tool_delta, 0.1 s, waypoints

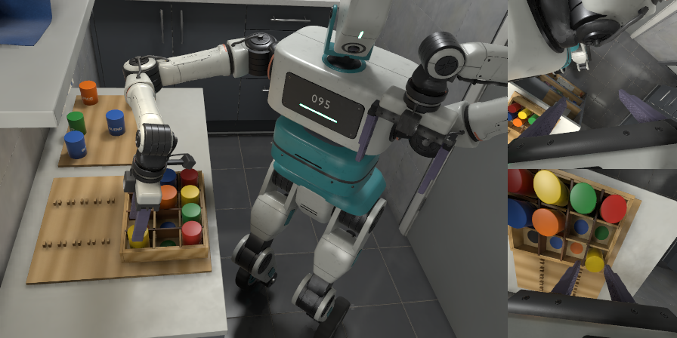R -199 811 646, -22 97 -6, 27 0 -96, 58. L 336 578 641, 0 100 0, 80 0 -59, 128. Base. Camera 911, 6 68 73, 100 -9 0

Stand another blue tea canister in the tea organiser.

R481465481499500500506 L500499500 B499500500
